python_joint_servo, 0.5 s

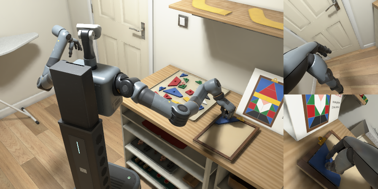R joints -24 74 14 100 38 -91 102, 360 -696 45, -1 -1 -100, -20 -98 1, 2, tips 17 32 124, 24 57 125, 6 44 70, -13 40 62. L joints 7 49 31 131 58 -108 16, 450 426 228, 0 0 -100, -100 0 0, 96, tips 17 13 122, 29 -106 123, 6 -107 125, -18 -107 121. Torso joints 576. Base. Camera -999 -796 1105, 74 36 -57, 42 -91 -3
right.servo_j([-0.412, 1.289, 0.243, 1.738, 0.668, -1.592, 1.773])
right.gripper.move(0.002)
right.move_thumb(0.017, 0.032, 0.124)
right.move_index(0.024, 0.057, 0.125)
right.move_middle(0.006, 0.044, 0.070)
right.move_ring(-0.013, 0.040, 0.062)
left.servo_j([0.130, 0.852, 0.541, 2.285, 1.007, -1.887, 0.276])
left.gripper.move(0.096)
left.move_thumb(0.017, 0.013, 0.122)
left.move_index(0.029, -0.106, 0.123)
left.move_middle(0.006, -0.107, 0.125)
left.move_ring(-0.018, -0.107, 0.121)
torso.move(0.576)
base.move(0.000, 0.000, 0.000)

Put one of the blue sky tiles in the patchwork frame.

right.servo_j([-0.397, 1.289, 0.224, 1.732, 0.664, -1.590, 1.780])
right.gripper.move(0.001)
